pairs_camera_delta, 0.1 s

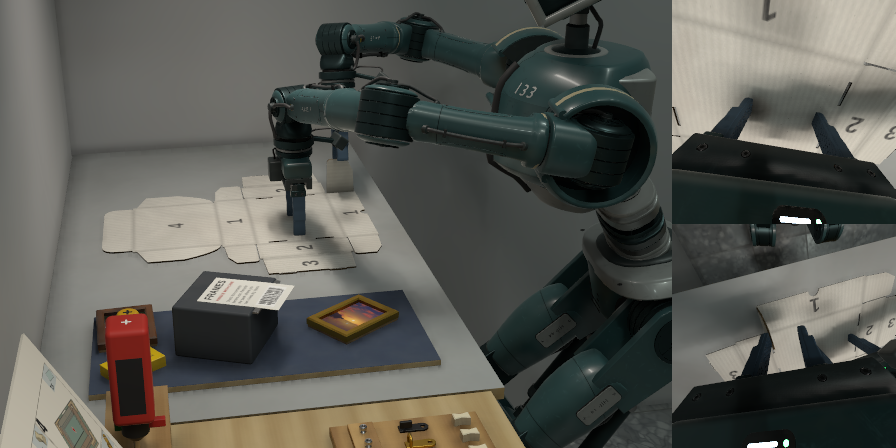R 8 -132 1967, 3 99 16, 18 15 -97, 38. L -71 -10 1866, 1 93 38, 16 37 -91, 84. Base. Camera 1505, -1 -93 -38

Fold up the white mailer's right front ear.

R: position x=+4 y=+36 z=-10 rotation rx=-8.7 ry=+1.0 rz=-2.1 grip=+2 | L: position x=+0 y=+9 z=+3 rotation rx=+0.1 ry=-0.3 rz=-0.7 grip=+1 | base forward=+0 left=+0 turn_left=+0.0
